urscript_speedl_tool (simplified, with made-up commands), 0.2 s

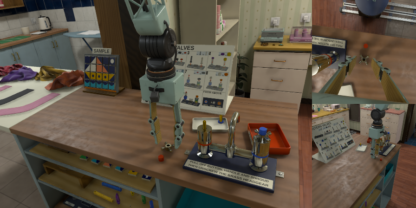R -9 490 678, 0 100 0, -89 0 46, 64. Camera 1399, -5 46 89, 99 10 0

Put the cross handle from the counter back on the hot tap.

speedl(in_tool([0.002, 0.000, 0.059, 0.00, 0.00, 0.00]), a=5)
rq_move(163)
